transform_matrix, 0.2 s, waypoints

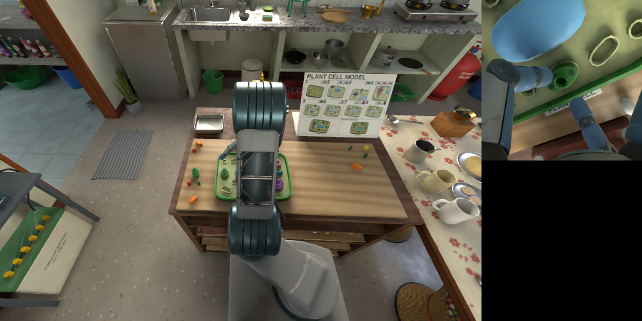R 549 121 84, 0 0 -100, 96 27 0, 36, tips 0 -27 158, 124 0 138, 0 27 157, -123 0 139. Base. Camera 14 163 742, 60 0 -80, 0 -100 0
matrix: -0.273 0.962 0.002 0.549 0.962 0.273 -0.002 0.121 -0.003 0.002 -1.000 0.084; gripper: 0.036; thumb: 0.000 -0.027 0.158; index: 0.124 0.000 0.138; middle: 0.000 0.027 0.157; ring: -0.123 0.000 0.139
base: 0.000 0.000 0.000

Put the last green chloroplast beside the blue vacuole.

matrix: 0.141 0.990 0.002 0.529 0.990 -0.141 -0.002 0.196 -0.002 0.002 -1.000 0.097; gripper: 0.057; thumb: 0.000 -0.038 0.158; index: 0.123 0.000 0.139; middle: 0.000 0.038 0.157; ring: -0.124 0.000 0.139
base: 0.000 0.000 -0.001
